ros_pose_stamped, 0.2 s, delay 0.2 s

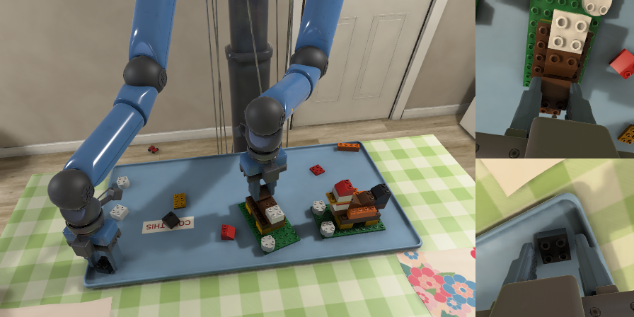R 596 -423 27, 10 -3 -99, -27 -96 0, 46. L 494 -47 93, 0 0 -100, 30 -95 0, 30. Base. Camera 975 -134 674, -72 5 -69, 10 99 -4
right_pose: {position: {x: 0.5961, y: -0.4228, z: 0.0267}, orientation: {x: 0.989, y: -0.135, z: 0.053, w: 0.007}}
right_gripper: {position: 0.0465}
left_pose: {position: {x: 0.4942, y: -0.0468, z: 0.0929}, orientation: {x: 0.988, y: 0.152, z: 0.001, w: 0.000}}
left_gripper: {position: 0.0305}
base: {forward: 0.0000, left: 0.0000, turn_left: 0.000}

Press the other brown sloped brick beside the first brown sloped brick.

right_pose: {position: {x: 0.5960, y: -0.4227, z: 0.0265}, orientation: {x: 0.989, y: -0.135, z: 0.053, w: 0.007}}
left_pose: {position: {x: 0.4944, y: -0.0473, z: 0.0827}, orientation: {x: 0.988, y: 0.152, z: 0.001, w: 0.000}}
left_gripper: {position: 0.0000}
base: {forward: -0.0001, left: 0.0001, turn_left: 0.000}
